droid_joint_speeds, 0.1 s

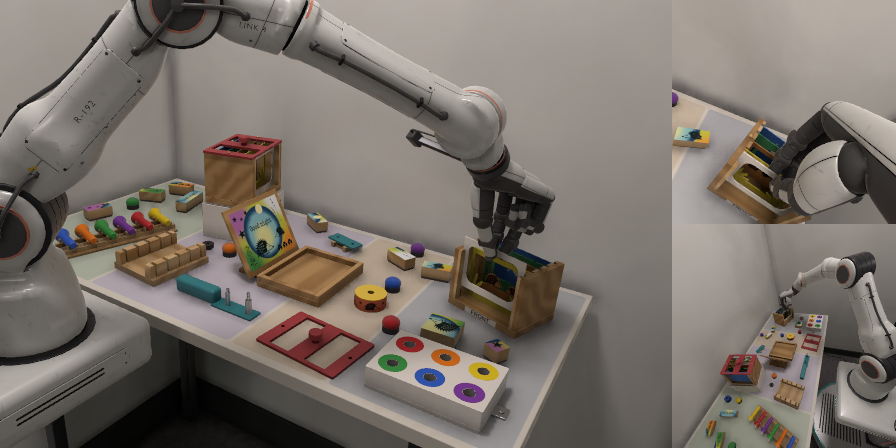R joints 49 33 82 29 39 -69, 618 -486 142, 8 -1 -100, 95 -29 8, 0, tips 21 58 176, 33 77 178, 9 76 177, -15 61 79, -31 59 72. Torso joints 472. Base. Camera -362 -746 581, 79 47 -39, 53 -85 5

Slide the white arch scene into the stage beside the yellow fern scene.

[0.01, 0.08, 0.02, 0.13, -0.08, -0.11, 1.00, 0.000, 0.000, 0.000, 0.000, 0.000, 0.000, 0.000, 0.000, 0.000, 0.000, 0.000, 0.000, 0.000, 0.000, 0.000, 0.000, 0.000, 0.000, 0.00]
